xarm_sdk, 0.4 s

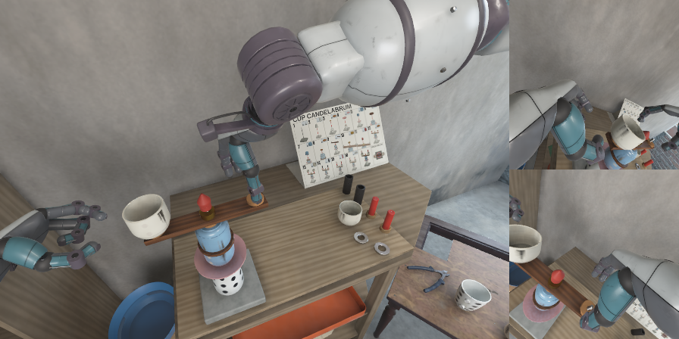R 712 -30 352, -1 1 -100, 99 -12 -1, 88, tips 21 3 153, 34 112 155, 9 112 154. L 793 251 329, -25 -90 -37, -96 27 -1, 36, tips 23 -19 142, 23 -97 143, 9 -54 93. Camera 374 142 652, 69 -41 -59, -57 -82 -10
right.set_servo_cartesian([711.5, -30.0, 351.6, -179.6, -0.3, 83.1])
right.set_gripper_position(630)
right.move_thumb(21.3, 3.4, 153.4)
right.move_index(34.1, 112.0, 154.7)
right.move_middle(9.3, 112.0, 154.2)
left.set_servo_cartesian([793.4, 251.2, 329.3, -178.6, -68.3, -106.8])
left.set_gripper_position(258)
left.move_thumb(22.8, -19.1, 141.8)
left.move_index(23.1, -97.0, 143.1)
left.move_middle(8.6, -54.2, 92.6)

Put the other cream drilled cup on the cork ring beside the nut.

right.set_servo_cartesian([692.8, -121.8, 313.6, -179.4, -0.2, 83.0])
right.set_gripper_position(632)
right.move_thumb(21.6, 3.3, 153.3)
right.move_index(34.1, 112.2, 154.7)
right.move_middle(9.3, 113.0, 154.2)
left.set_servo_cartesian([793.0, 251.2, 327.2, -179.0, -68.3, -106.5])
left.set_gripper_position(259)
left.move_thumb(22.7, -19.0, 141.7)
left.move_index(23.1, -96.9, 143.1)
left.move_middle(8.6, -54.2, 92.7)
